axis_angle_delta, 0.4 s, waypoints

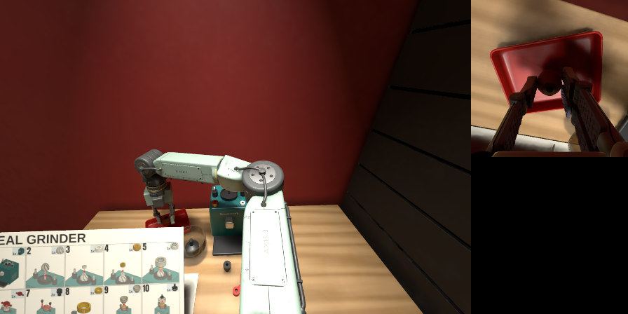R 595 435 62, 0 0 -100, 58 -81 0, 34. Base. Camera 242 30 577, 83 29 -47, 33 -94 0

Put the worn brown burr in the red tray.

position: 0.0 0.1 -3.3; rotation: 0.95 0.04 0.31 0.1; gripper: 2.6
